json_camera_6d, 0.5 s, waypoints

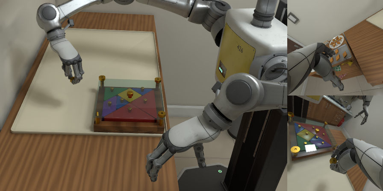R -257 -65 1236, -5 83 56, 67 45 -59, 19, tips 16 33 134, 26 68 135, 7 68 134, -11 46 60. L 77 161 789, -6 82 57, 97 -9 23, 104, tips 9 10 133, 25 -112 135, 6 -113 135, -11 -113 131. Base. Camera 810, 6 -82 -57
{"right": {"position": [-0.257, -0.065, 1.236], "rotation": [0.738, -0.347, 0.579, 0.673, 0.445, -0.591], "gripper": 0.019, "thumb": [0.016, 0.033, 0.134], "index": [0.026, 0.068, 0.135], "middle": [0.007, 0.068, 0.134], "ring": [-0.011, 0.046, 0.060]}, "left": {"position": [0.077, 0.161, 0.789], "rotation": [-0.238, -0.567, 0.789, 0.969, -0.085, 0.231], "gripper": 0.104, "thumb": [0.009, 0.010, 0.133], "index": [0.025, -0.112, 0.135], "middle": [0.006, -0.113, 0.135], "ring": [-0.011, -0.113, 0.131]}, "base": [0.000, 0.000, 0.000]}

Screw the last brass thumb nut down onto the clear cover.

{"right": {"position": [-0.212, -0.031, 1.192], "rotation": [0.443, -0.495, 0.747, 0.895, 0.285, -0.342], "gripper": 0.004, "thumb": [0.015, 0.042, 0.132], "index": [0.025, 0.061, 0.133], "middle": [0.007, 0.065, 0.133], "ring": [-0.011, 0.046, 0.061]}, "left": {"position": [0.077, 0.161, 0.789], "rotation": [-0.239, -0.564, 0.790, 0.969, -0.090, 0.229], "gripper": 0.104, "thumb": [0.009, 0.010, 0.133], "index": [0.025, -0.112, 0.135], "middle": [0.006, -0.113, 0.135], "ring": [-0.011, -0.113, 0.131]}, "base": [0.000, 0.000, 0.000]}
